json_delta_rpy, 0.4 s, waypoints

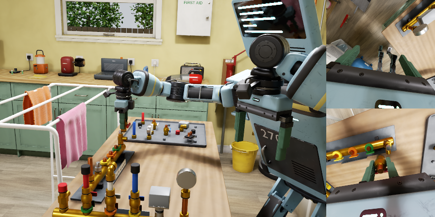R 518 -511 162, -1 0 -100, -62 -78 1, 30. L 487 209 323, 0 0 -100, 0 -100 0, 110. Base. Camera 984 629 556, -49 -84 -25, -87 50 4

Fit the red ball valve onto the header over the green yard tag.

{"right": {"position": {"x": 42.3, "y": 17.9, "z": -36.7}, "rotation": {"roll": -0.2, "pitch": -0.3, "yaw": 0.1}, "grip": 0.16}, "left": {"position": {"x": -0.3, "y": 0.1, "z": 0.2}}, "base": {"forward": -0.1, "left": -0.1, "turn_left": 0.0}}
